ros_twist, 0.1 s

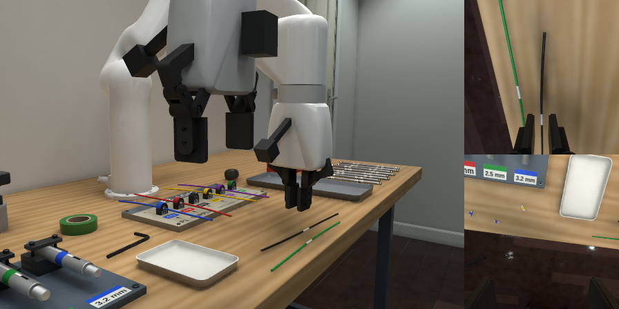R 500 -38 987, 0 0 -100, 0 100 0, 89. L 498 237 872, 0 0 -100, -97 24 0, 14. Camera 686 -372 1033, -45 88 -15, 89 45 0

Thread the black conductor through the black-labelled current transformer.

right_twist: {linear: {x: -0.001, y: 0.000, z: 0.000}, angular: {x: 0.00, y: 0.00, z: 0.00}}
right_gripper: {position: 0.089}
left_twist: {linear: {x: -0.001, y: 0.002, z: -0.060}, angular: {x: 0.00, y: 0.00, z: 0.00}}
left_gripper: {position: 0.014}
